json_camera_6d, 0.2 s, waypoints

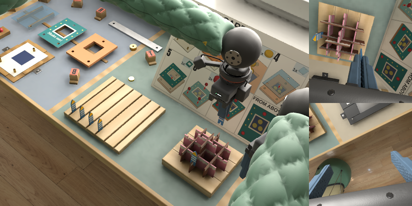R 207 164 710, -5 68 73, 61 60 -52, 110. L 175 22 1006, -5 68 73, 63 -55 55, 3. Camera 903, 5 -68 -73
{"right": {"position": [0.207, 0.164, 0.710], "rotation": [0.790, -0.421, 0.447, 0.612, 0.599, -0.517], "gripper": 0.110}, "left": {"position": [0.175, 0.022, 1.006], "rotation": [-0.773, -0.491, 0.403, 0.633, -0.548, 0.547], "gripper": 0.003}}

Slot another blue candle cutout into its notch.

{"right": {"position": [0.207, 0.164, 0.710], "rotation": [0.789, -0.420, 0.447, 0.612, 0.600, -0.516], "gripper": 0.110}, "left": {"position": [0.174, 0.038, 1.023], "rotation": [-0.772, -0.491, 0.403, 0.634, -0.547, 0.547], "gripper": 0.000}}
